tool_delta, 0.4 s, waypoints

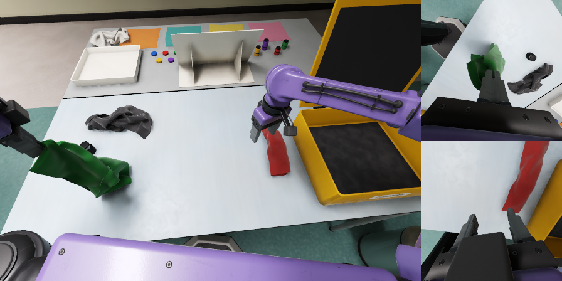R 171 503 349, 0 100 0, 90 0 44, 60. L -386 357 205, 0 100 -1, -59 0 81, 3. Base. Head 6 57. Camera 705, 0 84 54, 100 0 0

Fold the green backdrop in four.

R500500500 L500500500500500500499 B500500500 E499499
